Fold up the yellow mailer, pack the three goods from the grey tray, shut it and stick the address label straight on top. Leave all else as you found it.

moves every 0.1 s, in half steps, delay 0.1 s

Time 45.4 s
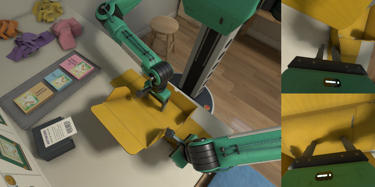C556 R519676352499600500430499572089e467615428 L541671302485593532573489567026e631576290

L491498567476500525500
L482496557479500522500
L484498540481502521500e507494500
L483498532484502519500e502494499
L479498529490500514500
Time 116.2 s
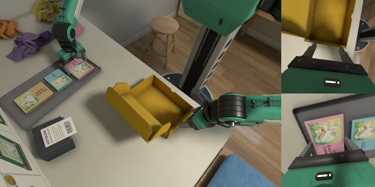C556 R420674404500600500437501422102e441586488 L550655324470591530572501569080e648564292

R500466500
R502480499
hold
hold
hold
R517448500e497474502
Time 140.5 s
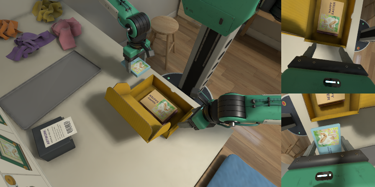C556 R499650383499600501428500431082e442579458 L550655324470591530572501569080e648564292

R567500401
R566498399e550510391
R565498398e559504392
R560504401e561508406
R546528423e552520431
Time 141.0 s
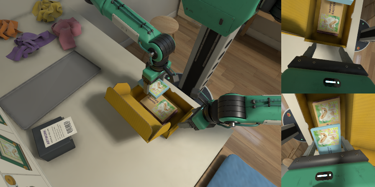C556 R519650352500600501428501431082e459583421 L550655324470591530572501569080e648564292

R530554452497502500500e540534457
R512566479e525538480
R500566497
R498550504
R498530504
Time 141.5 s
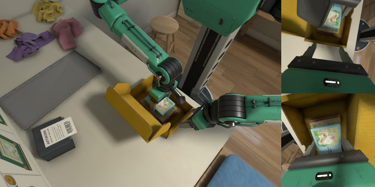C556 R524666345500600500427500432082e466592415 L550655324470591530572501569080e648564292

R500512503
hold
R500500503
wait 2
R500500503500500500510
hold
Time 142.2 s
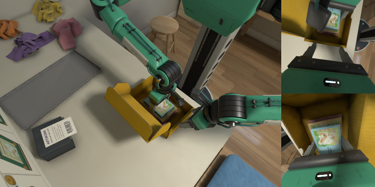C556 R524668345499600500427500432082e466593415 L550655324470591530572501569080e648564292

hold
hold
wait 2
R500470503
R498418501
R493382500
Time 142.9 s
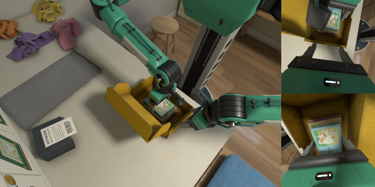C556 R523666345499600500427500432092e466592415 L550655324470591530572501569080e648564292

R482374498e482432505
R470378496e483430507
R460382492e484434512
R455384488e486438512
R451382486e491438511
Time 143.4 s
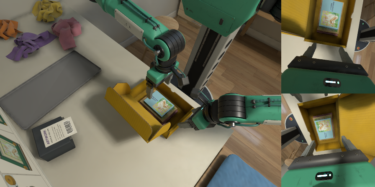C556 R516630343500600500427500432092e460570418 L550655324470591530572501569080e648564292

R442402473
R425432450
R414466431
R409492420
R431528436e526514467
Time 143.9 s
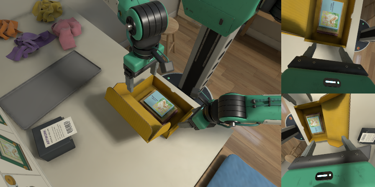C556 R499611332500600501427501432092e461563417 L550655324470591530572501569080e648564292

R460566464e517528478
R486568490
R497534502
R500506503
hold
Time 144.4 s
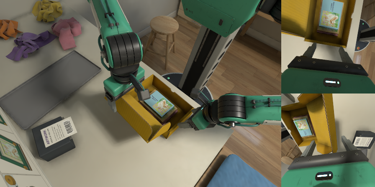C556 R489622323500600501427501432092e464568413 L550655324470591530572501569080e648564292

hold
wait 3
R501498504
R499498506
R499498506
hold
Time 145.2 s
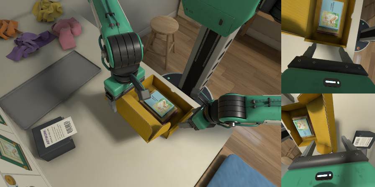C556 R489622323500600500427500432092e464568413 L550655324470591530572501569080e648564292

hold
R498522501 L498510501502502499500
R496546498500498500500 L496520501
R495556496 L496520501
R496550498 L498514501499500498500
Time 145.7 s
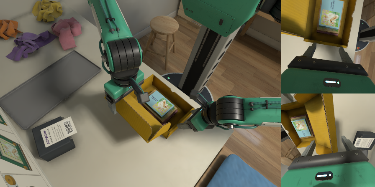C556 R488627322500600501427500431092e465571413 L549657323471591531573500569080e647565291

R510536510497500500500 L501510502
R522514524 L501516502
R531486534502500499500e489490512
R538464540503500498500
R547456545505500494500
